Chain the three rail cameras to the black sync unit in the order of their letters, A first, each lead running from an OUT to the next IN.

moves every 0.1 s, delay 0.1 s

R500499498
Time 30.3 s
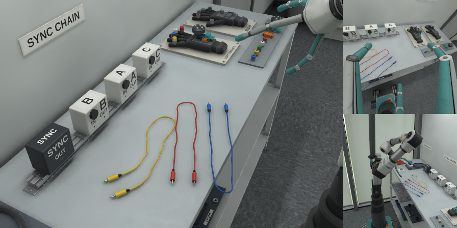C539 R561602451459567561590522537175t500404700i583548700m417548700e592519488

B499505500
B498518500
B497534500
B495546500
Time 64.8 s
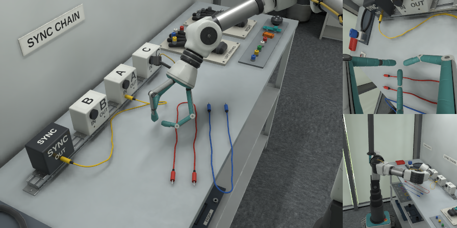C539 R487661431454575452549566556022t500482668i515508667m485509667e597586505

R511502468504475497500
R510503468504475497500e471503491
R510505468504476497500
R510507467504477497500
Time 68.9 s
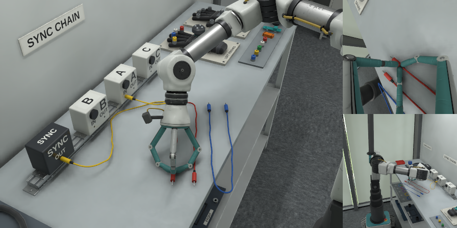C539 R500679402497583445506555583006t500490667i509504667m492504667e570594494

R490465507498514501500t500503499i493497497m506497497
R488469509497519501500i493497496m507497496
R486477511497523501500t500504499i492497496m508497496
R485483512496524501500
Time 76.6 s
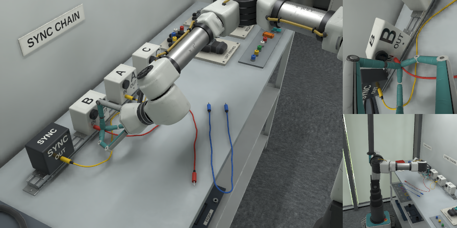C539 R446669438428560534552580469001t500496664i509504667m493504668e549589478

R503499498
hold
Rt500501501i493498496m507497496
Rt500501500i492497495m508497495
Rt500502500i491497495m509496495
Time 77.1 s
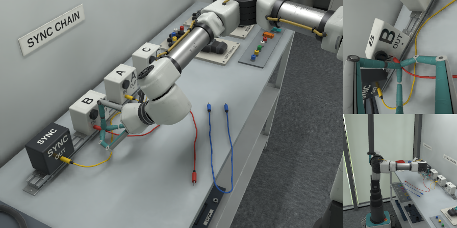C539 R446669438428560534552579468001t500497664i508503668m492503668e549589478

Rt500503499i490496494m510496494
Rt500502500i491497495m508497495
R500499499t500497501i497500497m503500497
Rt500491502i502503498m497503498
Rt500489503i504505499m495505499
R500499499i505505500m495505500
hold
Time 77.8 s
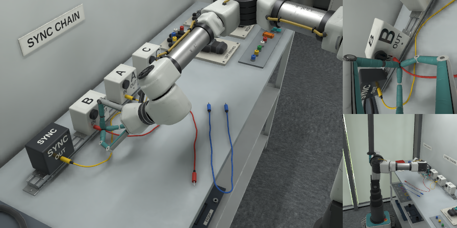C539 R446669438428561534552579468009t500488667i509505667m490505667e549589478

hold
hold
R505490497500497500500t500497500i502501500m498501500
R511481494500494499500
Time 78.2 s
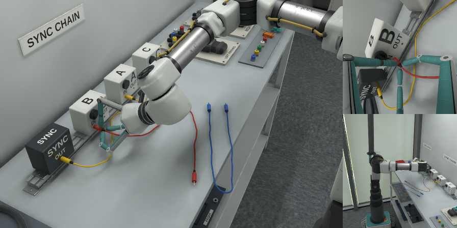C539 R446669438428560533552579468017t500485668i513508667m487508668e549589478

R519475492500488498500
R525475490500483497500e529475524
R528480489500479497500e534475526
R529485488500477496500
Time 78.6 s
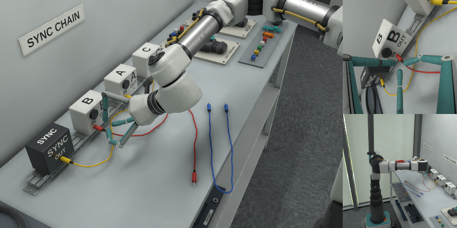C539 R452662435425562524557578476022t500482668i515509667m485509668e555584483

R528491488501475496500
R527494488501475496500
R526497489501475496500e533481518
R526498489501475495500
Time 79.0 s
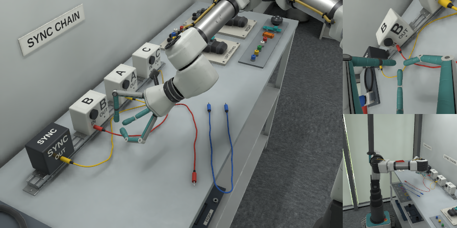C539 R461660431424565504565576493022t500482668i515509667m485509668e566577491

R525500489501474495500
R525500489501474495500
R525500489501474496500e519468502
R525500489501475496500e516468500
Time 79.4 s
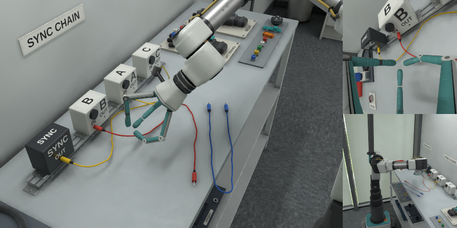C539 R468660426429569486568572511022t500482668i515509667m485509668e574570495

R525500488501475496500e514476500
R523500489502476497500e516497506
R522499489502476498500e524523516
R523499488502475498500
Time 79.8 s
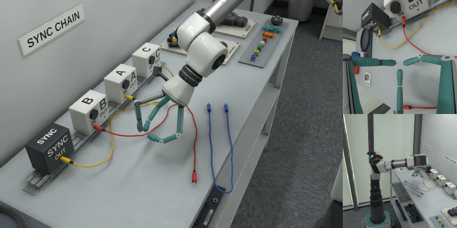C539 R478661422440573467565569533022t500482668i515509667m485509668e579562495

R525500486502474497500
R526500486503474497500
R526500485503474498500
R526500484503474498500
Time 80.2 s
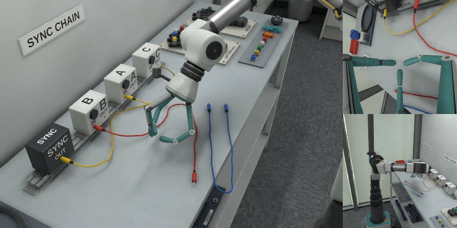C539 R487662417453576455555565552022t500482668i515509667m485509668e586573500

R526501484503474498500
R525502485503474498500
R526503485504474498500
R526505484504474499500
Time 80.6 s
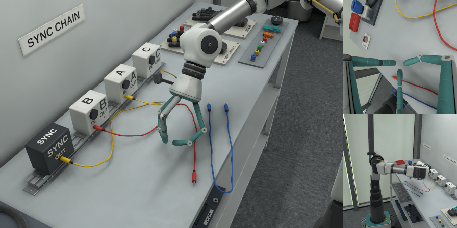C539 R495662413467578447542562566022t500482668i515509667m485509668e588581502

R527507484504475499500
R526509484504476499500e489507496
R525511485504479499500e491505497
R522513486503482499500e490505496
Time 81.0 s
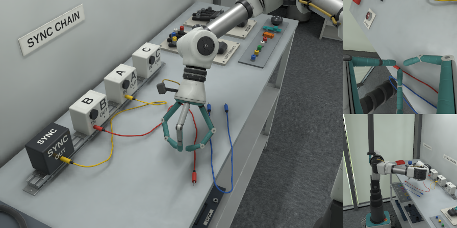C539 R506665408485581444520558579022t500482668i515509667m485509668e585584501

R519513488502486499500
R515512490502489499500
R510509493501493500500
R505505495501496500500
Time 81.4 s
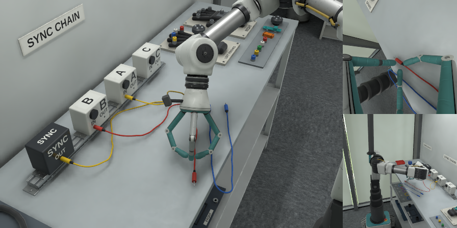C539 R512670404494583444508556582022t500482668i515509667m485509668e582586500

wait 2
R500499499
hold
R501500499500498500500
R501502497500493500500
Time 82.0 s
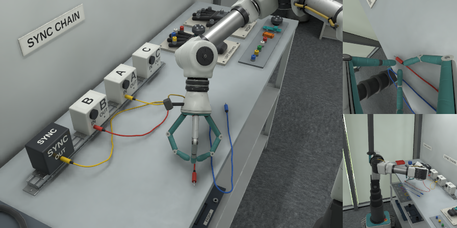C539 R513671404496583445506556583022t500482668i515509667m485509668e581586499

R502505495500488500500
R503507493500483500500
R504510493500481499500
R504512493501481499500
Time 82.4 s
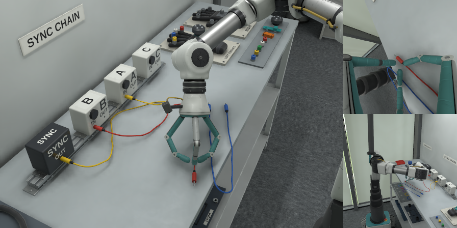C539 R514672403502583444497556583022t500482668i515509667m485509668e578588498

R503513494501483500500
R502513494501487500500
R502513496500491500500
R501511497
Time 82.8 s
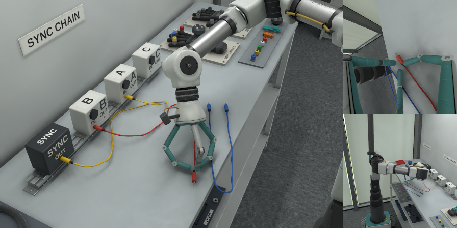C539 R516676401513583446481555581022t500482668i515509667m485509668e572592495

R501508498500501500500
R500504499500509500500
R500501499500515500500e514496508
R499500499500519500500
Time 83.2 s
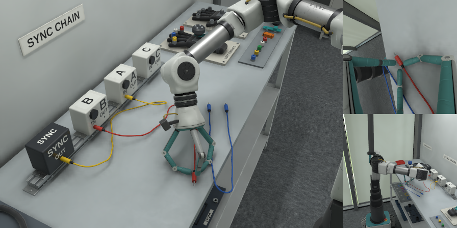C539 R516679401515583446479556580022t500482668i515509667m485508668e572594495

R499500498500520500500
R499501498500521500500
R500501498500518500500m499501501
R500501499500512500500
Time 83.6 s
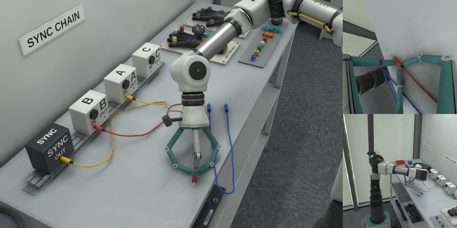C539 R514680401502583445498555583021t500482668i515508667m486508667e576592497

Ri501502501
hold
hold
Ri501503502m498502502
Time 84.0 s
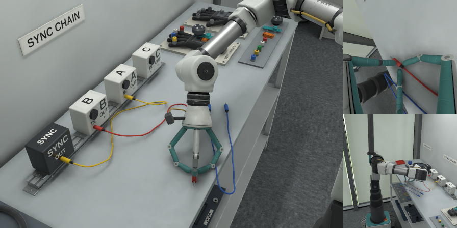C539 R514680401496583445506555583021t500482668i515508667m486508667e578591498

Rt500503500i499501501m501500501
R501502498t500505500i496499501m504498501
R501503498t500505500
Rt500505500i496498501m504498501
Rt500505500i495499500m505498500
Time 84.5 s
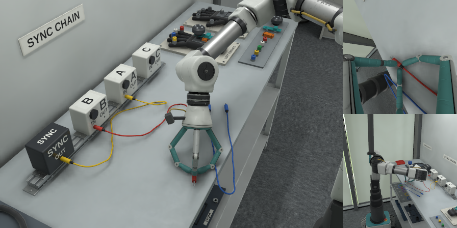C539 R514680401496583445507555583014t500487668i512506667m488506667e578591498

Rt500501500i495499500
R501502498t500499500i495498500m505498500
R501497499t500501499i498500499m502500499
R500490500500501500500t500505497i496499497m505499497
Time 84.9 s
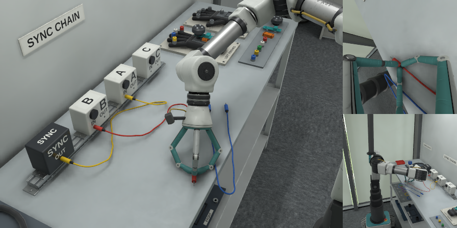C539 R514680401496583445507555583008t500488668i509504668m491504668e578591498

R499478503499503500500t500506497i495499496m505499496
R497468508499506500500t500505498i494497496m506497496
R495465516498512499500i493497496m507497496
R493468524497517499500t500503499i492496496m508496496e533485512
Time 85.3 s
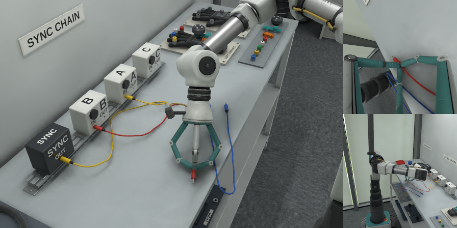C539 R513675402494583444509556582004t500493665i508504667m492504667e581589499

R492475529496521498500t500503499e538489513
R491482532495522499500t500501500i494498498m506498497e538493511
R491489532495523499500t500501500e537498510
R491494532496524499500i494498497m506498497
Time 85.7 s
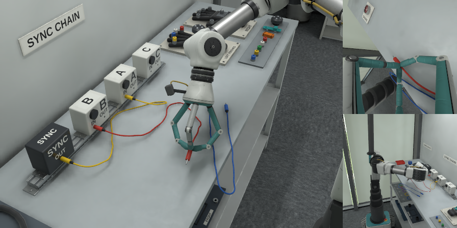C539 R510666411484581444526559577002t500495664i508503667m492502667e591584503

R491497532496524499500m507498497
R490497532496524499500i493498497
R490499531496524499500t500502500
R490499531496524499500m507498496
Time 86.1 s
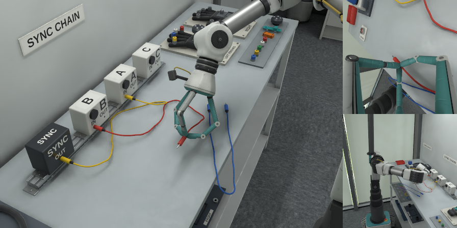C539 R506664422470578446546562564002t500495665i508503667m493502668e601584505

R490499531495524500500
R490498532496524500500t500502499m508497495
R490498532496524501500i492497495
R490498532496524501500t500503499
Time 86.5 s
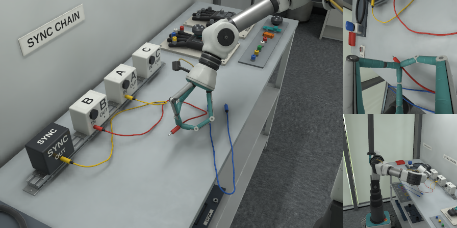C539 R502664433457576451561564546002t500495665i508503668m492503668e609584506

R490498531496524501500e517494500
R490498531496524501500m509497495e515491500
R490498531496524502500e514491500
R490499531497525502500i491496495m509496495e512496500
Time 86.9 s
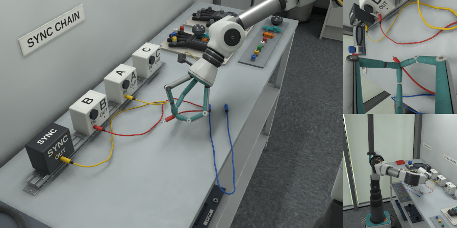C539 R498664443446574460570566528001t500495665i508503668m492503668e615582507

R489498530497525503500e509495500
R489498529497524503500e507497500
R489498529497524503500e505501500
R489498529497524503500
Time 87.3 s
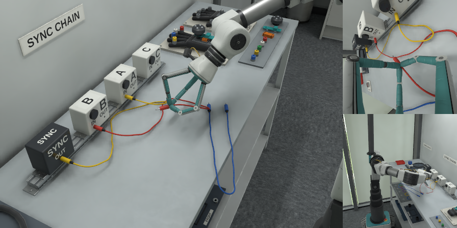C539 R493663455433570475572569503001t500495665i508503668m492503668e617579507

R488499530497525503500
R487499530497525503500
R485501529497524503500
R483502528497523503500
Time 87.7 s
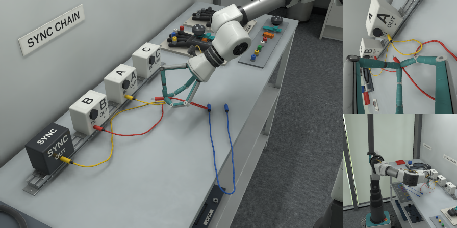C539 R490663465427568489569571484001t500495665i508503668m492503668e618581507

R482505525497522503500
R481506522498520504500i492497495e484513500
R482508518499517503500t500501500i493497496m507497496
R482509514499514503500
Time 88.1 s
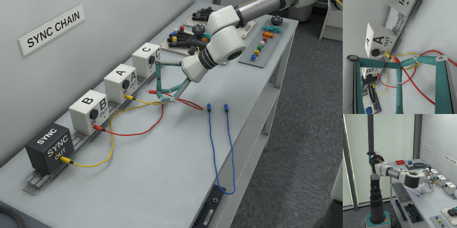C539 R483665476424565507559572463001t500496665i508503668m492503668e614586507

R484510510499511502500
R486509506500508502500
R491506503500505501500
hold
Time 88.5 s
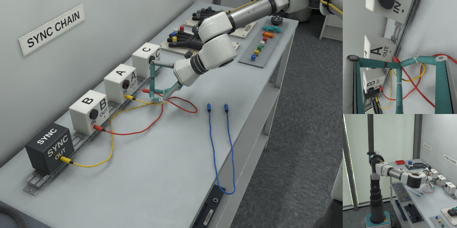C539 R478668481424563516551573455001t500496665i508503668m492503668e607590506

hold
hold
R497497501502499504500
R495497503504498507500
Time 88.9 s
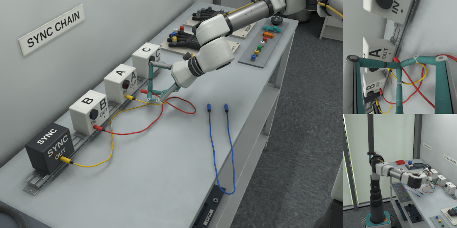C539 R477669482424563518550573454001t500496665i508503668m492502668e606591506

R494497504504498507500
R495498502
R495498501
R495500499
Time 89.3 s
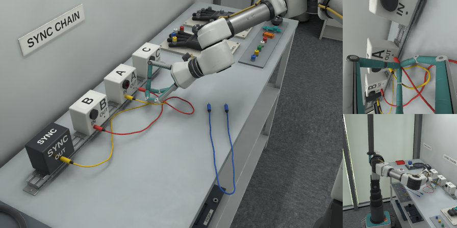C539 R474668483420557519546578458001t500496665i508503668m492502668e607593506

R496501499
R496502499
R496501499
R496500500
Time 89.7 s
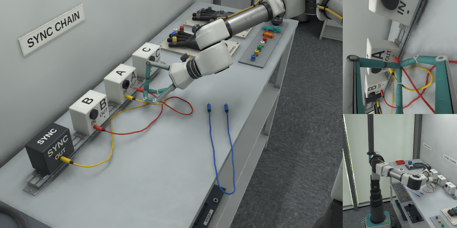C539 R473669484420557519546578458001t500496665i508503668m492502668e606594506

R496498501
hold
R497497501t500502500i492497496m508497496
Rt500502499i491496495m509497495
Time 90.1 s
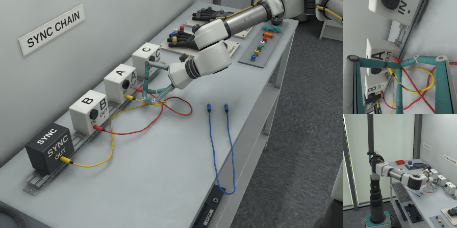C539 R472669484420557519546578458001t500496665i508503668m492503668e605594506

Rt500503499m510496494
hold
hold
hold
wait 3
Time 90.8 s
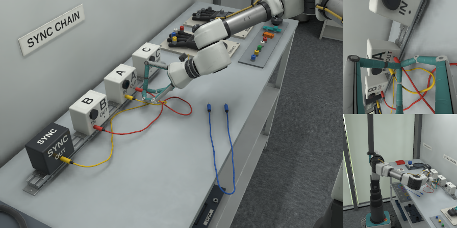C539 R472669484420557519546578458001t500497664i508504668m492503668e605594506

R499499499
hold
hold
R498499499e498496500
R496499501
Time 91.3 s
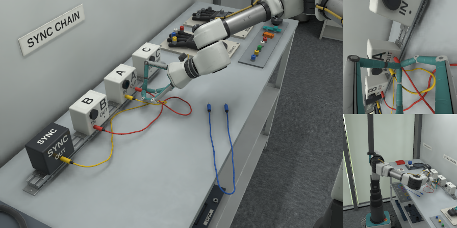C539 R472669484420557519546578458001t500497665i508503668m492503668e605594506

R494498502
R492498503
R491498504
R490499505
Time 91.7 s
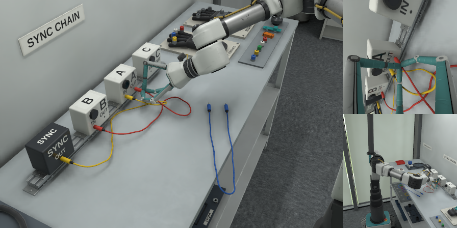C539 R471669485420557519546578458001t500498664i508504668m492504668e604593506

R488499505
R488499505
R488499505
R486499507
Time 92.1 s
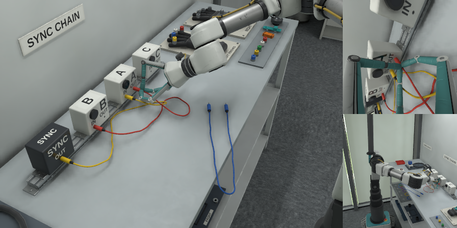C539 R469669485420557519546578458001t500498663i508505667m492505668e602593505

R484499508
R483499508
R483499508t500497503i493494499m508494498
R483500508
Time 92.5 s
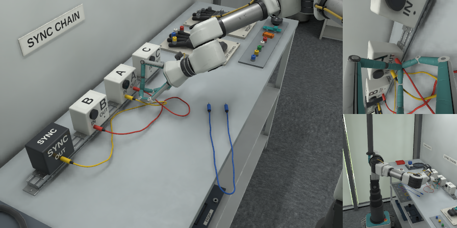C539 R469668486420557518546578458002t500500662i508508665m492507666e601593505

hold
hold
R488500506
R491500504
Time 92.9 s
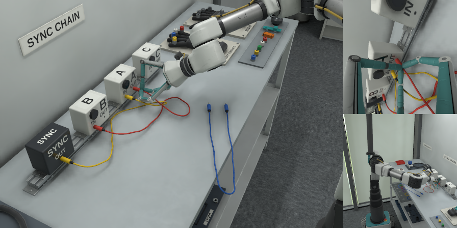C539 R468668486420557518546578458003t500500661i508508664m492508665e601593505

R495500502
R498500500e503497501
R501500498
R503500497
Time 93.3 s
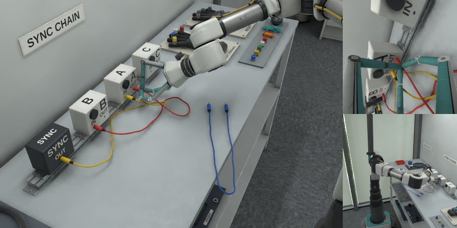C539 R469669486420557519545578458002t500498663i508506666m492505667e602593505

R504499497t500500502i492494498m509495497
R504499496
R504499496t500502499i491495495m510495494
hold
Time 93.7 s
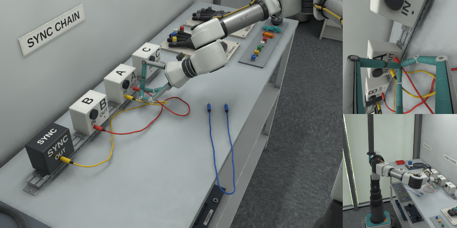C539 R470669485420557519545578458001t500496665i508503668m492503669e603593506

hold
hold
hold
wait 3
R501499499t500503499i490496494m510497494
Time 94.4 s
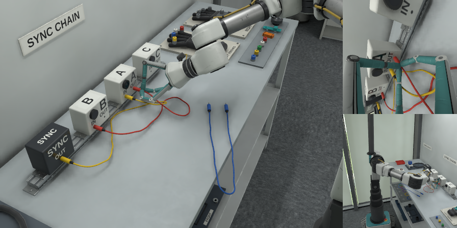C539 R470669485420557519546578458000t500496664i508502668m492502669e604593506

R500498499t500500501i493498495m507499495
Rt500494502i500502498m500502498
R499498499t500490503i504504499m496505499
Rt500489503i505505500m495506500
Rt500494501m495505500
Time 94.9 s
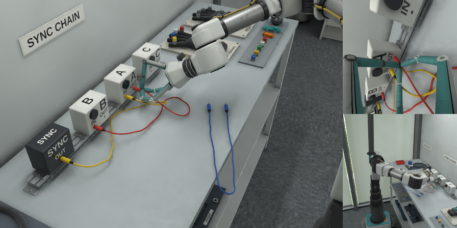C539 R470669485420557519546578458009t500489667i510505667m491505667e604593506

Rt500498500
hold
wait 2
R505490496500502499500t500497500i502501500m496502501
R511481493500504499500
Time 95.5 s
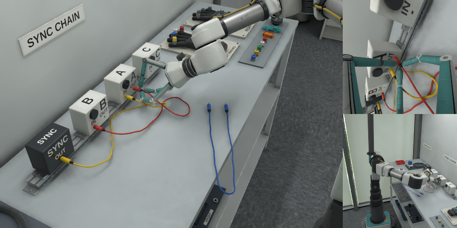C539 R470669485420557519546578458017t500485667i513507668m487508667e604593506

R520473489500509497500t500498500m496502501e506488501
R528473486500514495500m499500500e501486500
R532479484499519492500m501499500
R533486485499522491500
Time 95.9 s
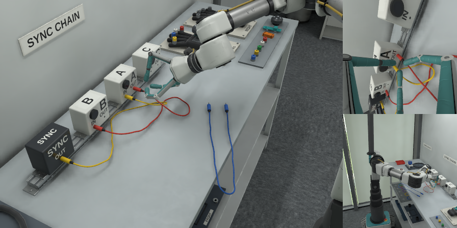C539 R475662483423559525544577454023t500482667i515508668m483510668e605590506

R533493486499523491500
R532497488499523491500
R532500488499524491500
R532501488498524491500e471499493
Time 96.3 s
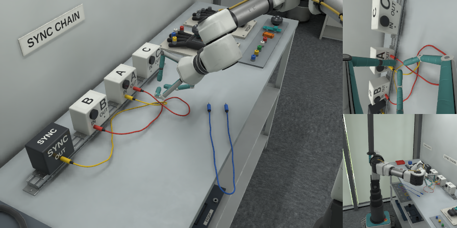C539 R488660480439567542538571441022t500482667i515508668m485509668e599588505

R532501489498524491500e471499492
R533501489498524491500e472498492
R533501489497524491500
R533501489496524492500
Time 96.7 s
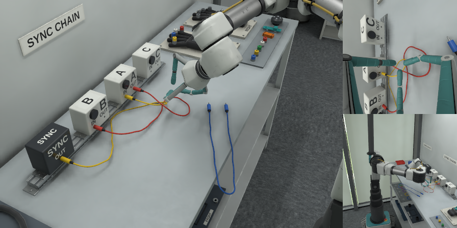C539 R500661477459573554527567430022t500482667i515508668m485509668e589588502

R533502490496523492500
R534503490496523492500e485500494
R535506490495522492500e487491494
R534509490495522493500e489485495
